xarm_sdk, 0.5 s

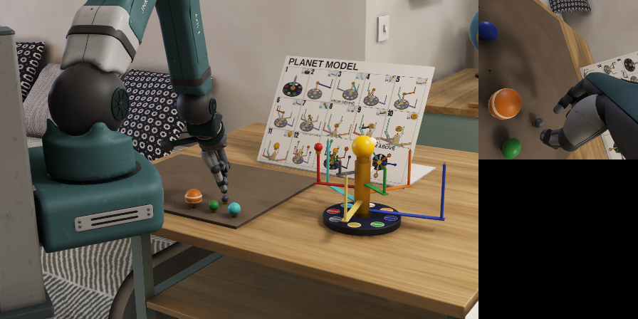R 415 336 876, 24 -11 -96, 46 89 2, 19, tips 15 23 124, 15 71 125, 6 43 74. Base. Camera -169 -1032 1372, 40 87 -29, 91 -42 -3
arm.set_servo_cartesian([415.0, 336.3, 876.0, 178.9, 15.4, 152.1])
arm.set_gripper_position(166)
arm.move_thumb(15.2, 23.1, 124.2)
arm.move_index(15.3, 70.5, 125.5)
arm.move_middle(6.4, 43.2, 73.6)
base.move(0.0, 0.0, 0.0)

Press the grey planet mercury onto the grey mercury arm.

arm.set_servo_cartesian([415.8, 338.1, 848.0, 178.9, 15.4, 152.1])
arm.set_gripper_position(165)
arm.move_thumb(15.2, 22.8, 124.2)
arm.move_index(15.2, 70.4, 125.5)
arm.move_middle(6.4, 43.6, 73.5)
